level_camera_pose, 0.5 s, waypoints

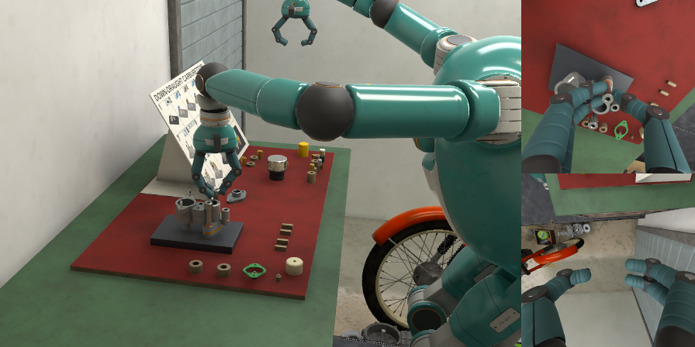R 112 312 1798, -1 100 0, -98 -1 18, 42, tips 0 -30 129, 12 29 130, -12 29 130. L -86 495 1088, 0 100 0, 98 0 19, 8, tips 0 14 145, 12 -10 145, -12 -13 146. Base. Camera 610, 1 39 92, 100 -2 0
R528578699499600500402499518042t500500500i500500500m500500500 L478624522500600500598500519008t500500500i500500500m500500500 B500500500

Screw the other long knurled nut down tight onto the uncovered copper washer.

L479624522500600500580500440000t500495498i500501500m500506498
